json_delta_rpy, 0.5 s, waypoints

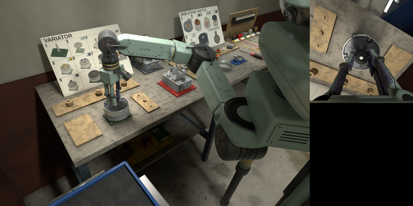R 682 -223 945, 0 0 -100, 29 96 0, 37. Base. Camera 405 413 1449, 13 -78 -62, -98 -18 2

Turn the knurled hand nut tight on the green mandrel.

{"arm": {"position": {"x": -0.3, "y": 0.1, "z": -1.0}, "rotation": {"roll": 0.0, "pitch": 0.0, "yaw": 25.3}, "grip": 0.16}, "base": {"forward": 0.0, "left": -0.1, "turn_left": 0.0}}
